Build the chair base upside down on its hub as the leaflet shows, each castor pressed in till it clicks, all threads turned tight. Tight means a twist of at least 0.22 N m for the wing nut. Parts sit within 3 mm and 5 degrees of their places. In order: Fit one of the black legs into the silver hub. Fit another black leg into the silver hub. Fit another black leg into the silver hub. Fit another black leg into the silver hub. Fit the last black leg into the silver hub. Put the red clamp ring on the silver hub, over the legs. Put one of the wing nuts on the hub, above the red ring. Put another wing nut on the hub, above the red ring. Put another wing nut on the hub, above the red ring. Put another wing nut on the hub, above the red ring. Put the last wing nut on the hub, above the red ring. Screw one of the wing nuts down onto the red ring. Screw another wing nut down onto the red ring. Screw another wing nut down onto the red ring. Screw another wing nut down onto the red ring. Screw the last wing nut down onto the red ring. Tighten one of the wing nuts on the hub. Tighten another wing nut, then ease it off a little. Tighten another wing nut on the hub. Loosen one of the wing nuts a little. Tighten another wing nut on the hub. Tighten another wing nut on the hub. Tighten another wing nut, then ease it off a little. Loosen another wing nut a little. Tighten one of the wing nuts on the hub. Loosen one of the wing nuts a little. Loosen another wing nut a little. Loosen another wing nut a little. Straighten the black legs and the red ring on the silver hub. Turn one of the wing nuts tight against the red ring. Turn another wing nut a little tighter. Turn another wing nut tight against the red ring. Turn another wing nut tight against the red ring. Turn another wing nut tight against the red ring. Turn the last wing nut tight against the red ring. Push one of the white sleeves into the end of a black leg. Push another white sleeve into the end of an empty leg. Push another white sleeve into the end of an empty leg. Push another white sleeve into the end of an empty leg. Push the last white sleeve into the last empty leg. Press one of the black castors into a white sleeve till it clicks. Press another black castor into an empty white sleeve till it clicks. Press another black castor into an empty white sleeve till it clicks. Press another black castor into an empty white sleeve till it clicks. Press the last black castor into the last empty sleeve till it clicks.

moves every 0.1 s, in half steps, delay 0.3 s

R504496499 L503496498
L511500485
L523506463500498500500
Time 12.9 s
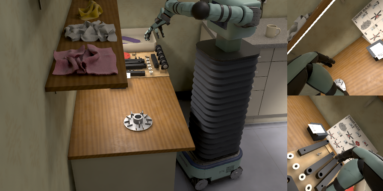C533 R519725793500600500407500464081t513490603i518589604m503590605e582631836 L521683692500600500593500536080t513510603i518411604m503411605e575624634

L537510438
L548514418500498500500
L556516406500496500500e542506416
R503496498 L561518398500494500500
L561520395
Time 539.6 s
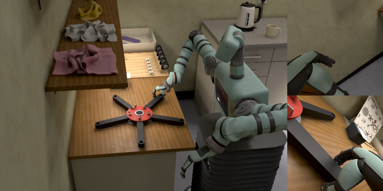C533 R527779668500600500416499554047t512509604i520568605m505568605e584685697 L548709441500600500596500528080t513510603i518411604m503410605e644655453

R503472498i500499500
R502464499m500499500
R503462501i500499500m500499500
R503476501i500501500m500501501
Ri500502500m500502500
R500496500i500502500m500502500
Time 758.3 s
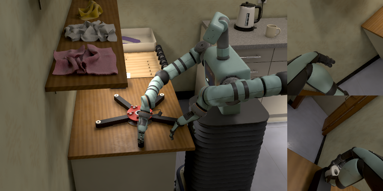C533 R499773559486599494477491403011t512525604i520548605m505549605e530733655 L542709492500600500596500528080t513510603i518411604m503410605e638655504

hold
hold
Rt501505499i499496499m500498499
Rt500501500i500499500m500499500
Rt500499500i500501500m500501500
Rt500498500i500501500m500502500
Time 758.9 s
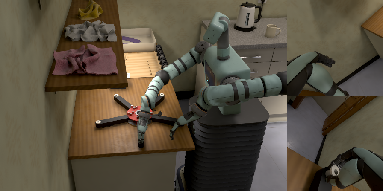C533 R499774559486599494477491403011t512525604i520548605m505549605e531733655 L542709492500600500596500528080t513510603i518411604m503410605e638655504

Rt500497500i500502500m500502500
Rt500496500i500502499m500503499
R502500503t501490500i499511499m500509499
Rt501482500i499515500m500514500
Rt502481500
Rt502483500m500506500
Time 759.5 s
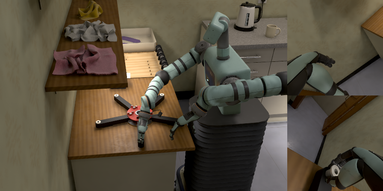C533 R499774559486599494477491403015t512524604i521551605m506552606e531733655 L542709492500600500596500528080t513510603i518411604m503410605e638655504

Rt502487500
hold
Rt502494500
Rt501496500
Rt501498500
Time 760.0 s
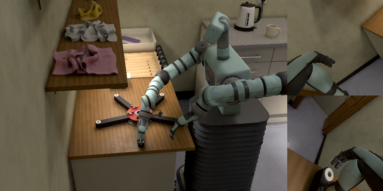C533 R499773559486599494477491403046t512507604i520566605m506566605e531733655 L543709492500600500596500528080t513510603i518411604m503410605e638655504

Rt501499500
Rt501500500
R499496503t501500501
R501484502t501501501
R502470503t501502501
R502460503t500506500
R503466501t499506500
R503482501
hold
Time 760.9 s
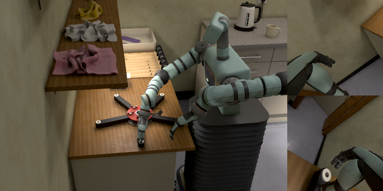C533 R499771559486599494477491403047t514507605i520566605m506566605e530731655 L542709492500600500596500528080t513510603i518411604m503410605e638655504

hold
hold
Re485472503
Re470438506
Re471422503
Re478418496
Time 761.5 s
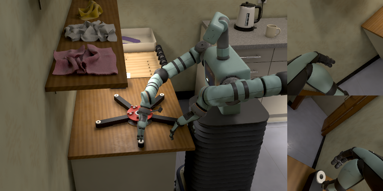C533 R499767559486599494477491403041t513512605i520566605m506566605e529730655 L542709492500600500596500528080t513510603i518411604m503410605e638655504

Re484418487
Re489420481
Re497422475
Re504430471
hold
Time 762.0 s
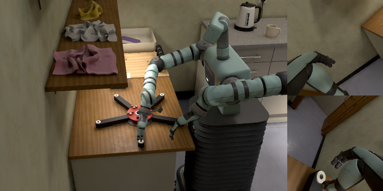C533 R499767559485599494477491403041t513513605i520566605m506566605e522709655 L542709492500600500596500528080t513510603i518411604m503410605e638655504

Re503488491
hold
hold
hold
R502482503
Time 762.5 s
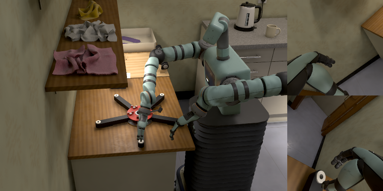C533 R499767559486599494477491403041t513513605i520566605m506566605e522695651 L542709492500600500596500528080t513510603i518411604m503410605e638655504

R502464503
R504448502
R503436501
R502438503
R504450502
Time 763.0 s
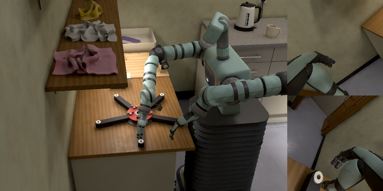C533 R499763559486599494477491403041t513513605i520566605m506566605e522692651 L542709492500600500596500528080t513510603i518411604m503410605e638655504

R503472501
R501490502
hold
hold
B500498500
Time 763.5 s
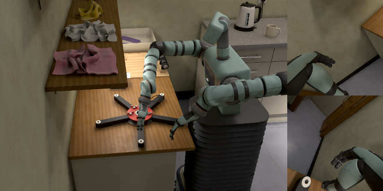C533 R499750559486599494477491403041t513513605i520566605m506566605e522684653 L542709492500600500596500528080t513510603i518411604m503410605e638655504

B500493500
B500485500
B500476500
B500468500
B500462500
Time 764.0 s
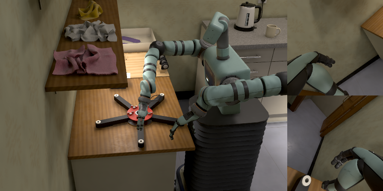C533 R499750560486599494477491403041t513513605i520566605m506566605e522684654 L542709494500600500596500528080t513510603i518411604m503410605e638655506

B500455500
B501448500
B501444500
B500440500
B500436499
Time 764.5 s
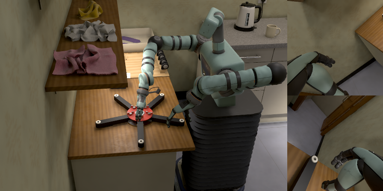C533 R496750582486599494477491403041t513513605i520566605m506566605e520684674 L540709515500600500596500528080t513510603i518411604m503410605e636655524

B500433499
B500431500
B500431500
B501431500
B501433500
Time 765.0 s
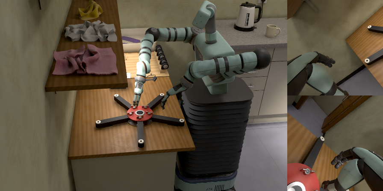C533 R493750617486599494476491403041t513513605i520566605m506566605e516684708 L536709551500600500596500528080t513510603i518411604m503410605e632655558

B500436500
B500439500
B500443500
B500448499
B500453499
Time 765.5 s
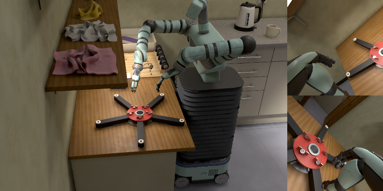C533 R488750655486599494477491403041t513513605i520566605m506566605e512685745 L532709588500600500596500528080t513510603i518411604m503410605e628655596

B501460500
B501468500
B500475500
B500483500
B500491500
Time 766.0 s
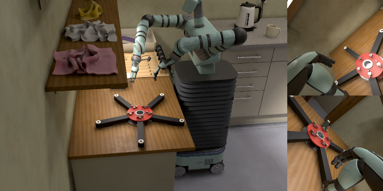C533 R486750681486599494476490403041t513513605i520566605m506566605e509685773 L529708615500600500596500528080t513510603i518411604m503410605e625655624

hold
hold
hold
hold
hold
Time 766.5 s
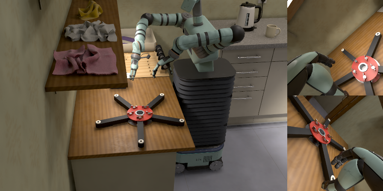C533 R485750687486599494476491403041t513513605i520566605m506566605e509685781 L528709621500600500596500528080t513510603i518411604m503410605e624655632

R508496526500498500500t500497500i500503500m500503500
R516496548t500492500i500509500m500509500
R522496567500496500500t500492500
R526496587502494499500
R530498603503494498500
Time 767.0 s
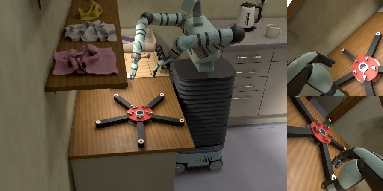C533 R486750690486599494477491403044t513511605i520568606m506568605e508684783 L528709620500600500596500528080t513510603i518411604m503410605e624655632

R534498613502494496500
R535498614502492496500
R536500613503492498500e519478598
R536500613503492498500e528476597
R535498614503492498500e536482599
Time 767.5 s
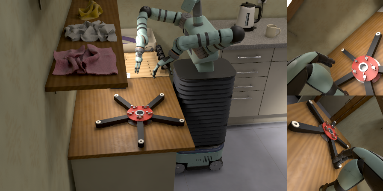C533 R493750716487599494482491402058t513504605i520575605m506575605e507679807 L528709620500600500596500528080t513510603i518411604m503410605e624655632

R536500616505492497500
R535500614505494497500
R535500614503494498500
R535498614503492498500
R535498614503492498500
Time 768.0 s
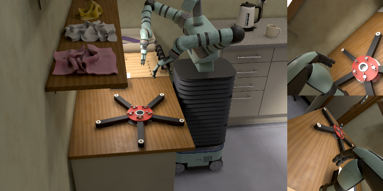C533 R502750748488599495489494401058t513504605i520575605m506575605e515675835 L528709620500600500596500527080t513510603i518411604m503410605e624655631

R534500613503492498500
R534500613503492498500
R535498614505494497500
R535498614505492497500
R534498613502492496500
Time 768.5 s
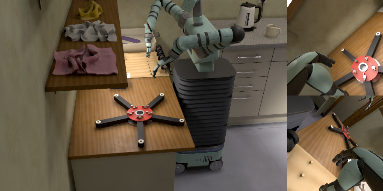C533 R511750779489599495496495400058t513504605i520575605m506575605e538673861 L528709620500600500596500528080t513510603i518411604m503410605e624655631

R532498614502492496500
R532500614503492498500e599506514
R532500614503492498500e593510509
R534500613503492498500
R533504611503494498500
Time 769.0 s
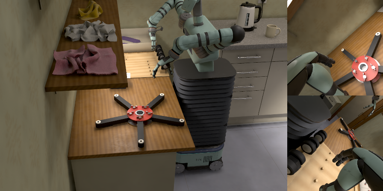C533 R521750810491600497502497400058t513504605i520575605m506575605e570676875 L528709620500600500596500528080t513510603i518411604m503410605e624655631

R532508607503494498500
R527514593503494498500
R522518575504494499500
R514522549
R508522526
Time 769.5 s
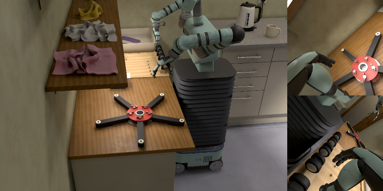C533 R529751837492600497508498400058t513504605i520575605m506575605e592677875 L528709620500600500596500528080t513510603i518411604m503410605e624655631

R505512511
R502502503502500499500
hold
R503496501
R503498501
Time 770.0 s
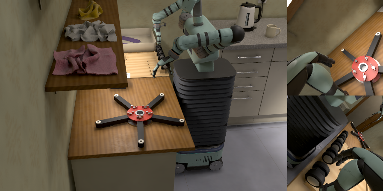C533 R532757849492600498510499401058t513504605i520575605m506575605e593678875 L528709621500600500596500528080t513510603i518411604m503410605e623655631

R503508498503500501500
R502518496504498502500
R501524494
R502526496503500501500
R503524498
R503522501501500502500
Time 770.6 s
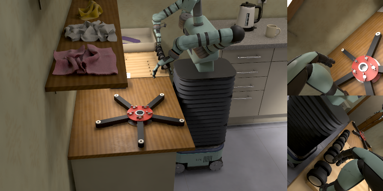C533 R532760849492600500511501401058t513504605i520575605m506575605e591678875 L528709620500600500596500528080t513510603i518411604m503410605e623655631

R503516501e494506502
R502510499e494508502
R502504499
R503500501
hold
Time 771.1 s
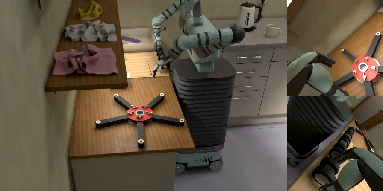C533 R532767849492600502511503401058t513504605i520575605m506575605e587678875 L528709620500600500596500528080t513510603i518411604m503410605e624655631

hold
Rt500501500i500498500m500497500
Rt500503500i500496500m500495500
Ri500496500m500495500
R502498499t500503500i500496500m500495500
Rt500503500i500496500m500495500
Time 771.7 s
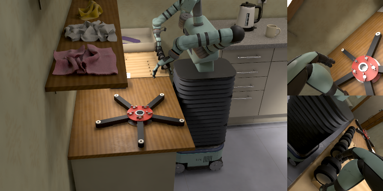C533 R532768849492600502511503401056t513505605i520574605m506573605e587679876 L528709620500600500596500528080t513510603i518411604m503410605e624655631

Rt500503500i500495500m500495500
Rt500503500i500495500m500495500
Rt500504500i500495500m500495500
Rt500504500i500495500m499500500
Rt500499500i500499500m500499500
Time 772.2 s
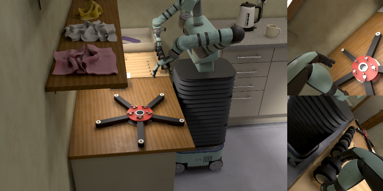C533 R532768849492600502511503401045t513509605i520567605m506565605e587679876 L528709620500600500596500528080t513510603i518411604m503410605e624655631

Rt500510499i500496499m500495499
Rt501520496i499491498m500489497
Rt502528493i499487497m500487495
R501494502
R503490501t502528493i499485497m499485495
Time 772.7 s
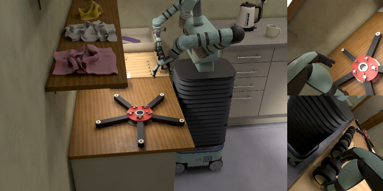C533 R532768849492600502511503401040t513510605i520563605m505563605e587679876 L528709620500600500596500528080t513510603i518411604m503410605e624655631

R502486499
R502480499
R502464499
R502448499
R503434501
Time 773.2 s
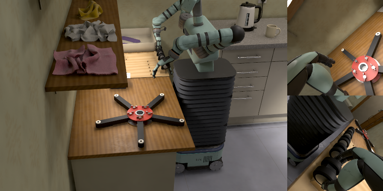C533 R532766849492600502511503401038t513512605i520563605m505563605e588679875 L528709620500600500596500528080t513510603i518411604m503410605e624655631

R503424501
R502426499
R502434499
R502448499
R502462499e509504499
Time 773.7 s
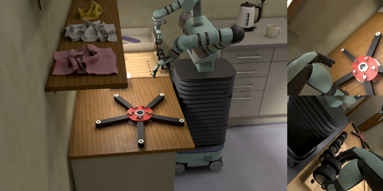C533 R532750849491600502511503401038t513512605i520563605m505563605e596677874 L528709620500600500596500528080t513510603i518411604m503410605e624655631

R502478499
hold
hold
hold
R502496499
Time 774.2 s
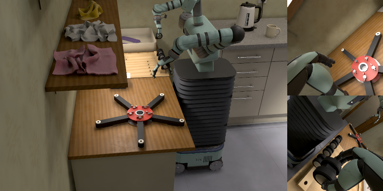C533 R532740849492600502511503401038t513512605i520563605m505563605e600677873 L528709620500600500596500528080t513510603i518411604m503410605e623655631

hold
R502496496
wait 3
B500501500
B500505500
B500512500
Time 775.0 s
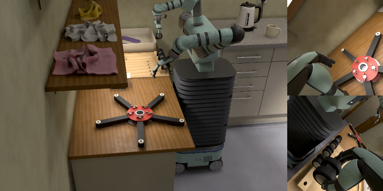C533 R532740848492600502511503401038t513512605i520563605m505563605e600677873 L528709620500600500596500528080t513510603i518411604m503410605e623655631

B500518500
B500524499
B500530499
B499536500
B499541500
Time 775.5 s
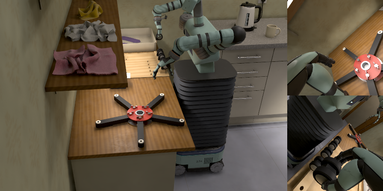C533 R533740843492600501511502401038t513512605i520563605m505563605e600677868 L529708615500600500596500528080t513510603i518411604m503410605e624655626

B500546499
B500550499
B499554499
B499558499
B500562499
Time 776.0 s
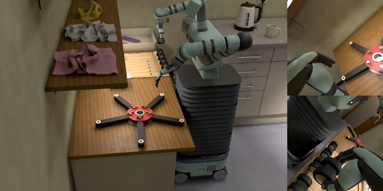C533 R536740820492600502511502401038t513512605i520563605m505563605e603677847 L531708593500600500596500527080t513510603i518411604m503410605e626655606

B500565499
B499567499
B499569499
B499570499
B499571499
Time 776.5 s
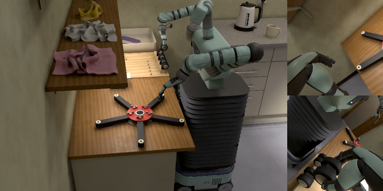C533 R540740786492600502511503401038t513512605i520563605m505563605e607677814 L534709559500600500596500527080t513510603i518411604m503410605e629655572

B500572499
B500571499
B499570499
B499569498
B500567498
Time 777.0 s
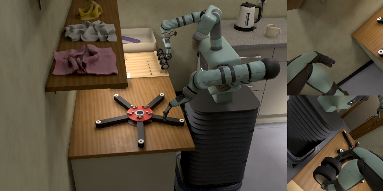C533 R544740747492600502510503401038t513512605i520563605m505563605e612677775 L538709520500600500596500526080t513510603i518411604m503410605e633655533

B500565499
B499562499
Rt503528493i498485496m500486496 B499558499
B500554499
B500550500
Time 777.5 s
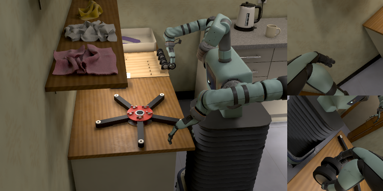C533 R548740710492600502510503401038t513512605i520563605m505563605e616677737 L541709482500600500597500526080t513510603i518411604m503410605e636655495

B499545500
B499541499
B500535499
B500529500
B500524500
